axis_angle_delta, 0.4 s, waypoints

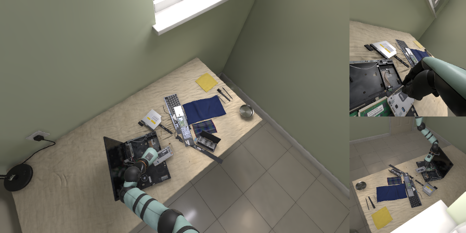R 425 18 876, 5 -6 -100, 37 -92 8, 0, tips 15 38 124, 21 53 125, 5 50 124, -12 43 55, -28 40 51. Base. Camera 246 -34 1777, 31 -22 -93, -59 -81 0

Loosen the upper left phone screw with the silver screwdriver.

position: 0.0 0.0 -0.3; rotation: -0.04 0.03 1.00 28.0; thumb: 0.2 1.6 -0.5; index: -0.1 -1.1 -0.4; middle: 0.0 -0.6 -0.3; ring: 0.0 -0.1 0.1; little: 0.0 0.0 0.0
base: 0.0 0.0 0.0
